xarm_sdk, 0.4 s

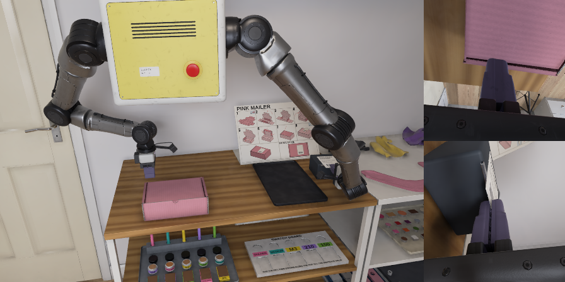R 272 -634 76, 100 0 0, 0 0 100, 0. L 169 134 133, -1 0 -100, -99 -11 1, 0. Base. Camera -875 -98 677, 93 -1 -37, -2 -100 -3
right.set_servo_cartesian([272.2, -633.7, 75.8, 90.2, 0.1, 90.0])
right.set_gripper_position(3)
left.set_servo_cartesian([168.9, 134.1, 132.9, 179.6, 0.0, -83.4])
left.set_gripper_position(0)
base.move(0.0, 0.0, 0.0)

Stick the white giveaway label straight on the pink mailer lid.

right.set_servo_cartesian([266.1, -633.2, 77.8, 90.2, 0.1, 89.9])
right.set_gripper_position(2)
left.set_gripper_position(4)
base.move(0.0, -0.2, 0.0)
